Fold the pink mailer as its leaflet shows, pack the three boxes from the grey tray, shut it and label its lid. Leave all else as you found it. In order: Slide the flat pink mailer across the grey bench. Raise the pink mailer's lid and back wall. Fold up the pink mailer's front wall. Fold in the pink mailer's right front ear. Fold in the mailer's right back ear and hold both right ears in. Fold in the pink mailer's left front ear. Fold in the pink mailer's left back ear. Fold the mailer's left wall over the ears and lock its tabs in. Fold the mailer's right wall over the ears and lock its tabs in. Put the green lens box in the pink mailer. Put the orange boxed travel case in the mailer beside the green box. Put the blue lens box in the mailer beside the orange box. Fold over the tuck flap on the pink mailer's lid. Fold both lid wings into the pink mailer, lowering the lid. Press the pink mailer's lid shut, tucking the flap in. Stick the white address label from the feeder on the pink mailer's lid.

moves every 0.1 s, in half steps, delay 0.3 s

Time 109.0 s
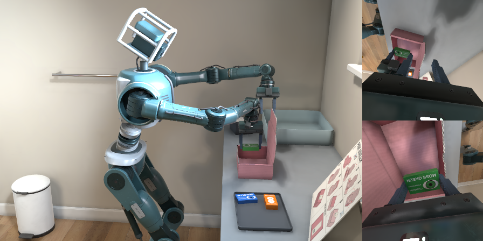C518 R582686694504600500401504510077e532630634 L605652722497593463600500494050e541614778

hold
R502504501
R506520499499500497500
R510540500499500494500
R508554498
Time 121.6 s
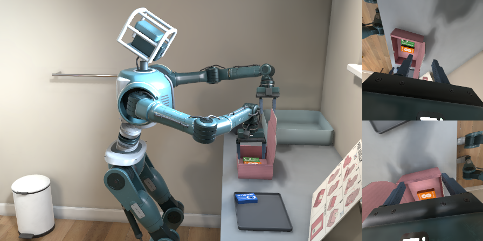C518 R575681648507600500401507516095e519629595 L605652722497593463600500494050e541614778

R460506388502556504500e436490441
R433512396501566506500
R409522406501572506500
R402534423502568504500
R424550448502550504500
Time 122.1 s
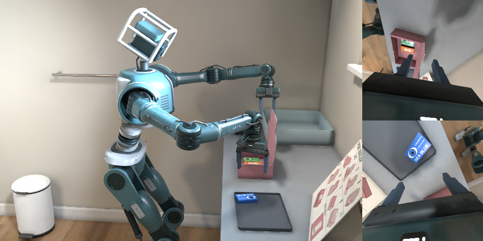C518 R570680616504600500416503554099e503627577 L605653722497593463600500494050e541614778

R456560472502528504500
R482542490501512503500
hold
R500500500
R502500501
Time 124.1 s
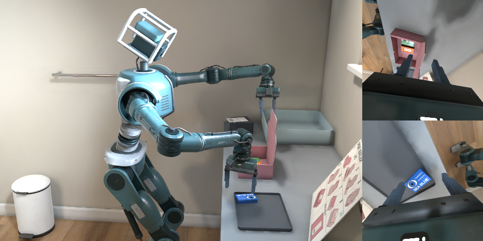C518 R557693601500600500408499539093e489630569 L605652722498593463600500494050e541614778

R515500506500464500500
R517498504500462500500
R517498504500462500500
R514500505501466498500
R509500504501478498500
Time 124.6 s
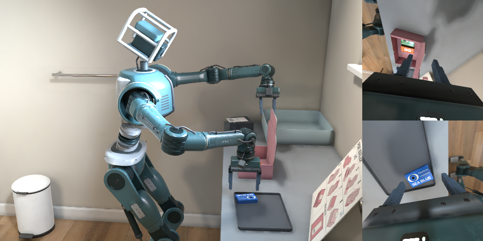C518 R561693603500600500400500506093e493629571 L605652722498593463600500494050e541614778

hold
hold
hold
R503520499
R504538501
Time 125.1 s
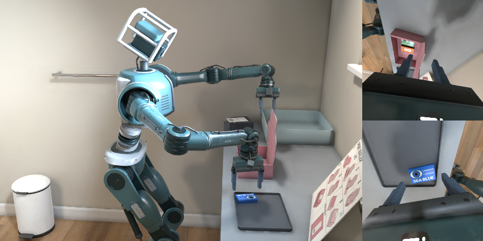C518 R564692603500600501401500485093e495630572 L605652722497593463600500494050e541614778

R504548501
R502542501500502500500
R500532500
R500520500
R500510500
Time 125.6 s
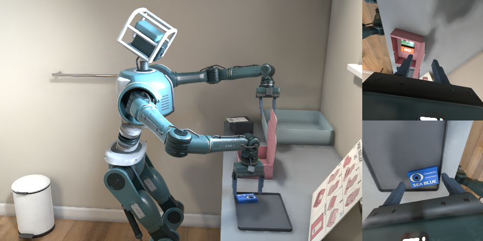C518 R564700603500600501401500486093e496632573 L605652722497593463600500494050e541614778

hold
hold
R500500500
R502496501
R509496501
R516496501
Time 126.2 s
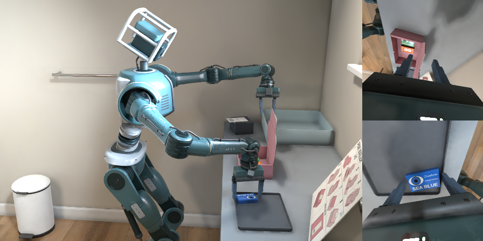C518 R564703603500600500401500486093e497634574 L605652722498593463600500494050e541614778

R518500502
R513502502
R507510500
R503518499
R499516502
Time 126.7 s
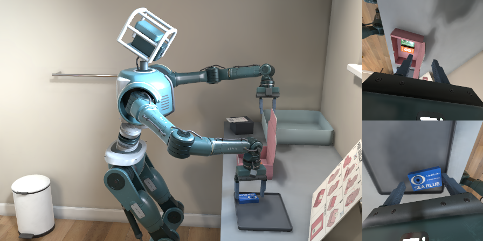C518 R567703604500600501401500486093e498634575 L605652722497593463600500494050e541614778

hold
hold
R500500500500500500497
hold
R500500500500500500497
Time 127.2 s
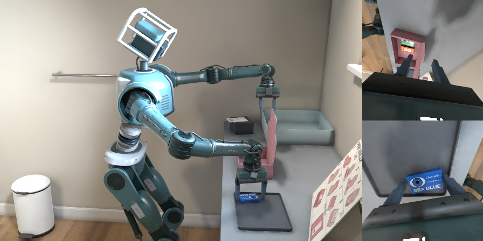C518 R568705604500600500401500486093e499635576 L605652722497593463600500494050e541614778

hold
R500500500500500500497
hold
R500500500500500500497
hold
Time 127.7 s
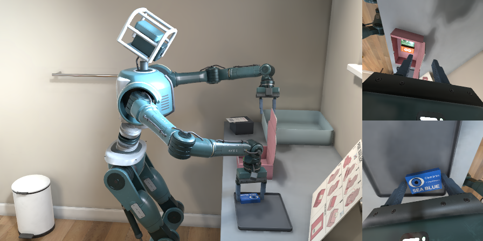C518 R568705604500600500401500486085e499635576 L605652722497593463600500494050e541614778

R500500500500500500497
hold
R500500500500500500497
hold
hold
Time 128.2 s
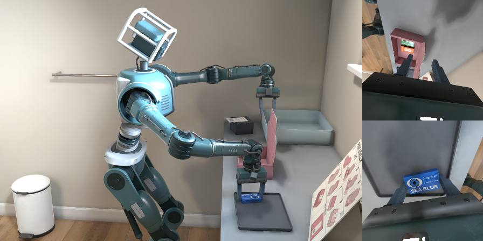C518 R568705604500600500401500486079e499635576 L605652722497593463600500494050e541614778

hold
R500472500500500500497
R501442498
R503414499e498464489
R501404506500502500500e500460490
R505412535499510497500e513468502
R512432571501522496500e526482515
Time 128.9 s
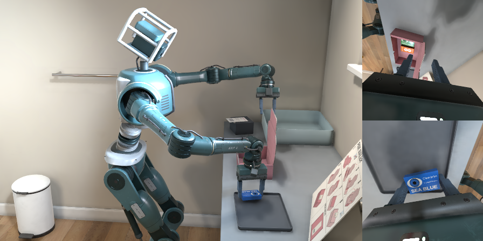C518 R568700604500600500401500486076e499633575 L605652722497593463600500494050e541614778

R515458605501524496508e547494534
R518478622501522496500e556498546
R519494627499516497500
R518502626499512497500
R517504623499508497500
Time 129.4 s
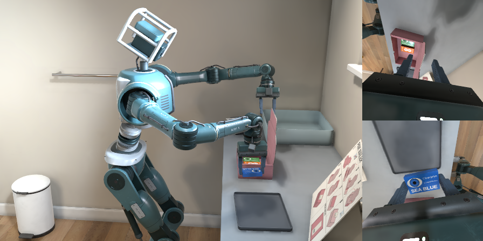C518 R570680620503600500400503500077e507627580 L605652722498593463600500494050e541614778

R516506618501506498500
R517508606
R517514592
R521530575
R524542560
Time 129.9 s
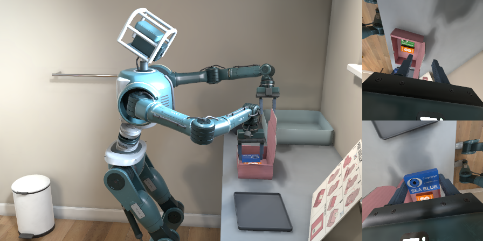C518 R575680649505600500401505509077e520629595 L605652722497593463600500494050e541614778

R518532534
R507512512
hold
hold
R504520501499500497500
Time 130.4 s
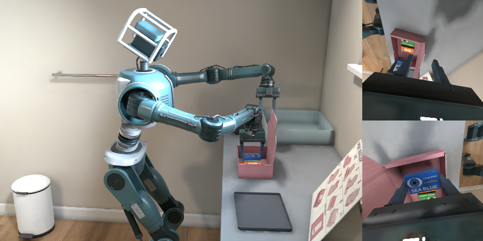C518 R580687667505600500401505509077e527633611 L605653722497593463600500494050e541614778

R509542501e498512506
R509556501499500497500e497518508
R504554501e497520508
R500550500
R500544500
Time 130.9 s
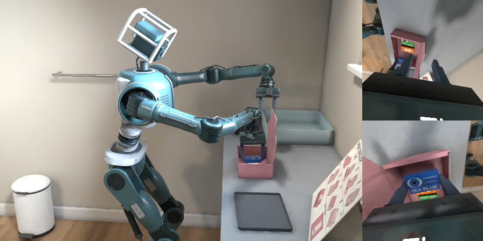C518 R581691667506600500401506509077e527634612 L605652722497593463600500494050e541614778

R500532500
R500520500500500500511
R500510500
hold
hold
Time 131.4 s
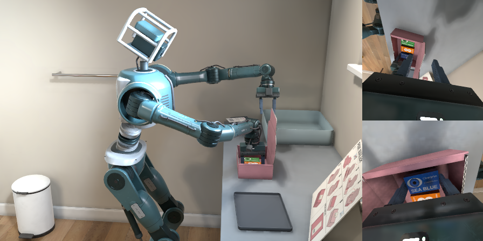C518 R581703667507600499401507509077e526639613 L605652722497593463600500494050e541614778

hold
hold
R500470500
R500438500
R498408492
R494398484501500498497
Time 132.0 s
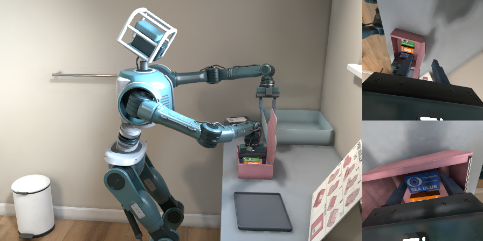C518 R581705667507600499401507509088e526640614 L605652722497593463600500494050e541614778

R489388478507500497500e493448454
R483386476515496496497
R483382476523494491500
R487378477531494487497
R501372481536494486500
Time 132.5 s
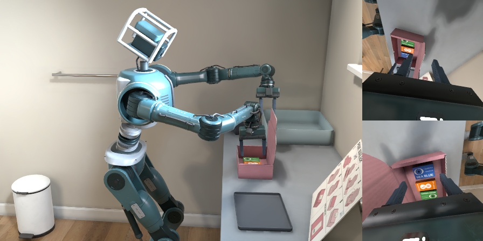C518 R580679664509600503401509509082e526630607 L605653722497593463600500494050e541614778

R517370485539492486497
R538380490543492483500
R557402495544492482497e489492485
R576440509547492481500
R586472520544492482497
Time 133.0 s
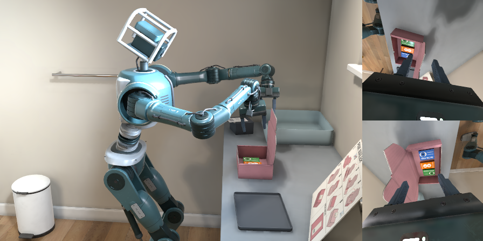C518 R580646659520592533402519507076e518622592 L605652722497593463600500494050e541614778

R558496518528494488500
R524500507511498495497
hold
R500502500500502500497
hold
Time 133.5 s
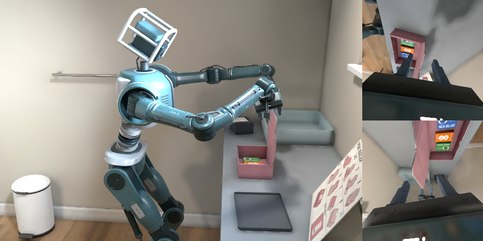C518 R596635661528573562405530509067e519624594 L605653722497593463600500494050e541614778

R500502500498500499497
R502502504499500502488 L501504498500500500497
R513516516500500507500 L500524490499504497500
R525530531503500514491 L500546483501506496491
R526538537501500516500 L501554481
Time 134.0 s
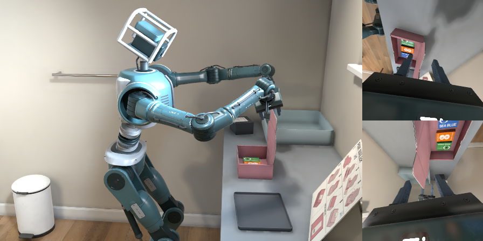C518 R596635661529573562405530509057e519625594 L605652722497593463600500494050e541614778

R518536534500500510488 L500548483498502499487
R512532528500500507500 L500540483
R509528523501500506481 L499534484500500500483
R503518514501500506500 L501520491
R497508505501500506477 L499508497500500500483
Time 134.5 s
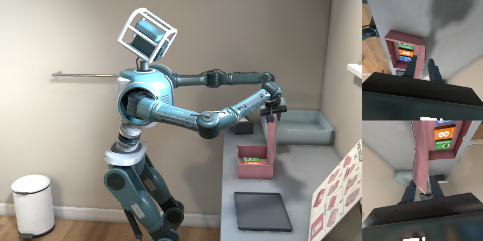C518 R601643669521575563402520509032e524626603 L605663718498593462600498491026e541619777

R493500503500500507500
R494500501
R499500502501500503500 L500500500
hold
hold
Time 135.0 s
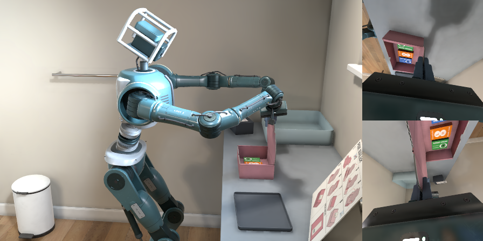C518 R601646671517576563401514509003e526627606 L605667716498593462600498491003e541622776

hold
hold
R493502500498500474500
R486506500495500448500e458530430
R481510499495500436500
R483512500494500438500
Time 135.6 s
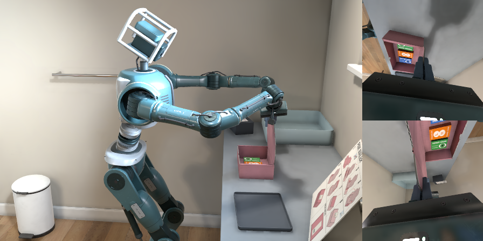C518 R601646672517576563402515509002e526626607 L605667716498593462600498491002e541622776

R486514503494500438500
R489514502494500438500
R490518500495498436500
R490518500495498436500
R493520500495498436500
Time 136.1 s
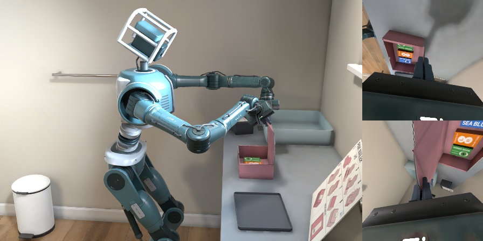C518 R597648672557558559425565508002e514635591 L605667716499593462600497491002e541622776

R494520501494498438500
R499520502494500438500
R502518501494500438500
R502518501495500436500
R503516499496500434500
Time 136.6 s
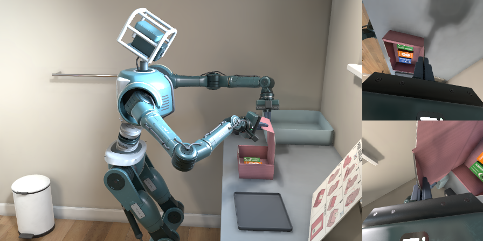C518 R595651672580521557473596503002e502651586 L605667716499593463600498491002e541622776

R506516499495500429500
R508516498495502426500
R508516498496502434500e487556597
R506512499499504448500
R504506501502502470500
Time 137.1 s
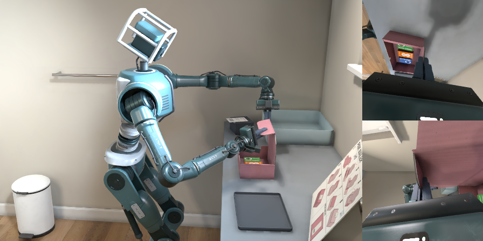C518 R595656672578476558531595497002e488675600 L605667716499593463600498491002e541621776

hold
R503498499502502497500
hold
hold
hold
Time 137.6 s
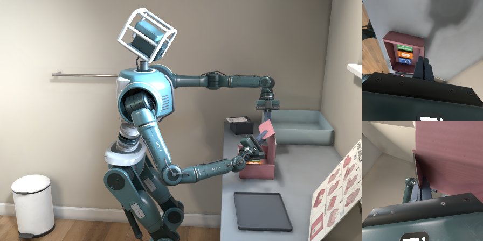C518 R595659672568456559558581494002e487683614 L605667716499593463600498491002e541621776

hold
R497492501505500525510
R494486501507500551507
R492482502508502563500
R494488501508500563512
R499490502506500565500
R500492500505500567518e556400425
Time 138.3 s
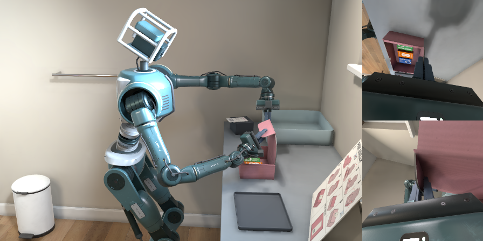C518 R595657672574467558543590496008e486681608 L605667716499593463600498491002e541622776

R498488499504500566500
R492482494504500561511
R466468472504500554500
R442464450504500551500
R450478442502502550500
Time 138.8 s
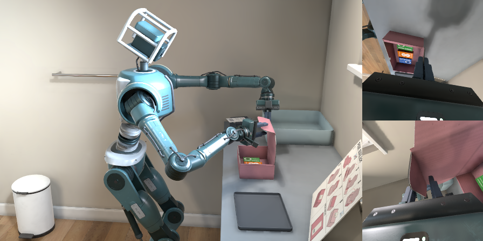C518 R594653672582510557487599502032e497659588 L605667716498593463600498491002e541622776

R475496444502504550500
R493508447501506552500
R499510448499506555500
R503510449494508559500
R512510450491510562500
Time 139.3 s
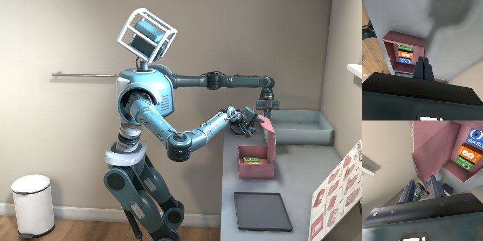C518 R585647661571543556444583506040e497635575 L605667716498593463600498491002e541622776

R524510451489512565500
R533510452488512567500
R538508458486512559500
R541506465486510549500
R543506469488510543500
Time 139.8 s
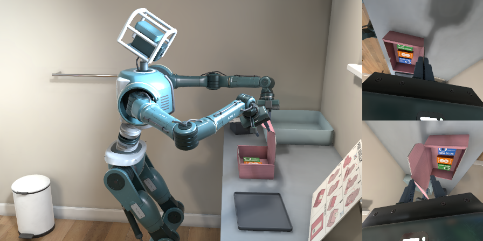C518 R588650647542577548410543510040e505626578 L605667716498593463600498491002e541622776

R532504478490508532500
hold
R503502495
hold
R501502498500502500500
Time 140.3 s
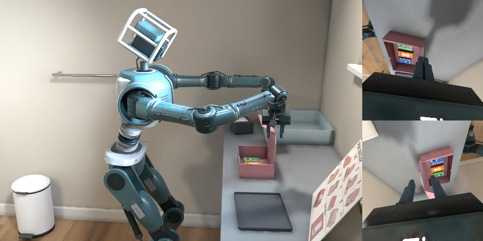C518 R597651639508592538401503515040e522617597 L605667716498593463600498491002e541622776

hold
R501506503500502500500
R498526511499506497500
R498548518501510496494
R499556519501510496500
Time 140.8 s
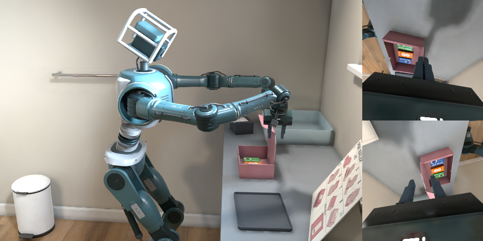C518 R597651639507593537401501517040e523617598 L605667716498593463600498491002e541622776

R503550517501506498491e497520498
R506542516
R505534513
R503520509
hold
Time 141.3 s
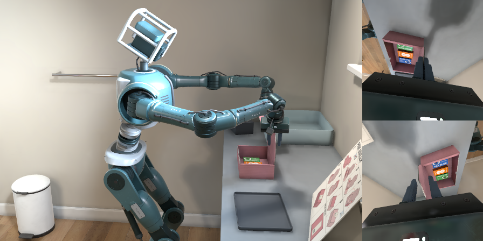C518 R597662642512592537403504523026e521623596 L605667716498593463600498491002e541622776

hold
R500500500500500500487
hold
hold
hold
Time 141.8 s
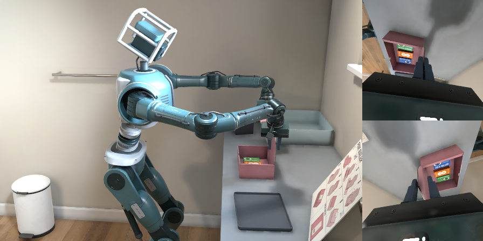C518 R598666644512592537403504523025e522624598 L605667716498593463600498491002e541622776

R500500500500500500488
hold
hold
hold
hold
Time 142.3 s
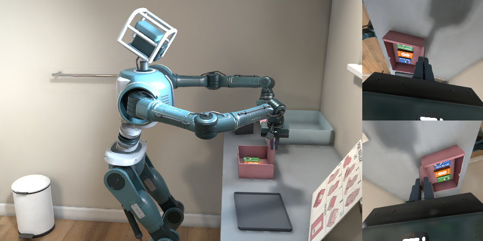C518 R598666644512592537403503523004e522625598 L605667716498593463600498491002e541622776

hold
R491500503500522500500 L490500500497474501500
R481500506501546498500 L479500498497448501500
R476502510501558498500 L473500496496436499500
R480502511502558501500 L476500493496436499500e478498546
R484502513503558502500 L480502491496436502500e486490531
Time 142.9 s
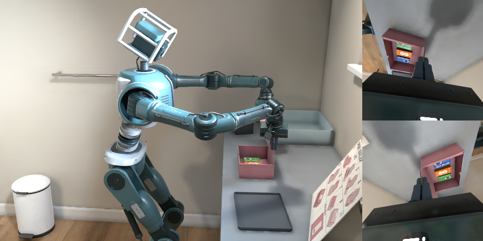C518 R596666645518592535407504537002e519625594 L603667716505593463600498509002e539622782

R484502513503558502500e492494487 L479500488494438501500
R484502516502558501500 L480500486494436501500
R488500518501558503500 L482500483494436501500
R489504519502558504500 L486500481494436501500
R492504519503558502500 L489500478496438499500
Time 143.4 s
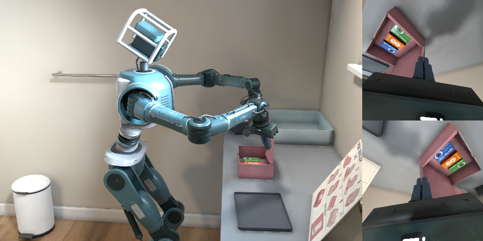C518 R592667648533591525434503575002e515626589 L597667715523592468583498556002e536621789

R494502520503558502500 L491500477496438499500
R494502523502556504500 L493500475494436498500
R496502524502556504500 L493500475494436498500
R497504522504554501500e524496536 L493502475495440497500
R487512515503536488500 L487510484494460481500
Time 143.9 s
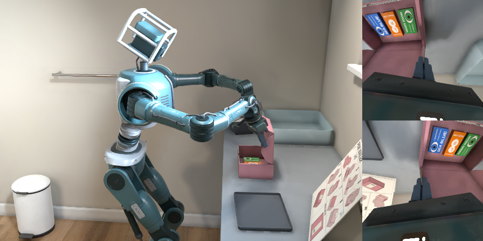C518 R590667652542591507481501598002e517625591 L594668710537592484539500592002e537620786

R476518510500516471500 L478518493494484467500
R468526507498504464500 L471524500494498459500
R469528506499500466500 L471528500496500461500e488524521
R473530504500498464500 L474530499497500459500
R473534504500498464500 L476532500498502460500
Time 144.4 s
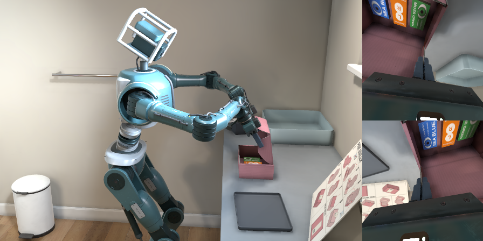C518 R587669656556583493513500599002e520626595 L590670706554584496504503600002e540621781

R477534506500498464500 L478532500498502460500
R478536504500498464500e480540494 L480534501500502461500
R481538504500498464500 L483536500500500461500
R483538503499498466500 L486536500500500461500e493548485
R485538504499498466500 L488538499500500461500e492548483
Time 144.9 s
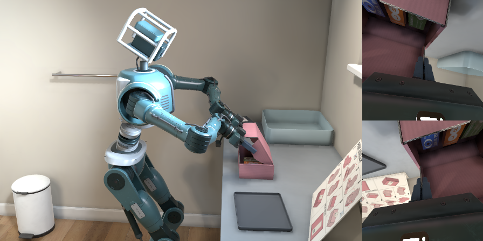C518 R580675657582557490513498599002e514636590 L583676707581558493505505600002e537630785

R488538504501498467500 L490536500502502462500e492544480
R491526506500496478500 L493526500501502474500
R495514504
hold
hold
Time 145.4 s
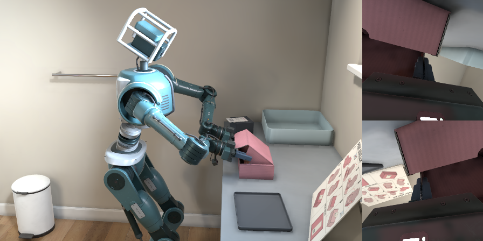C518 R577684657596526489513496599002e510648592 L580685707596527492507506600002e534642782

R499506504501496506515
hold
R499504502501498503500
hold
R496500499500500500503
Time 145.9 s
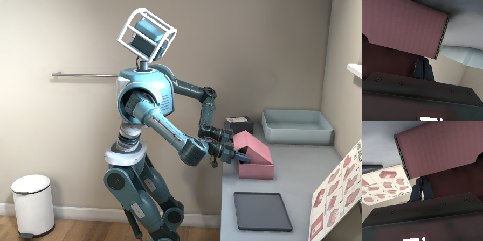C518 R576685657596525490512496599011e509649592 L579685707596526491507506600002e534644782

R487498501
R469492503
R449484504e492500490
R448480494495494507503
R469480471489484519500
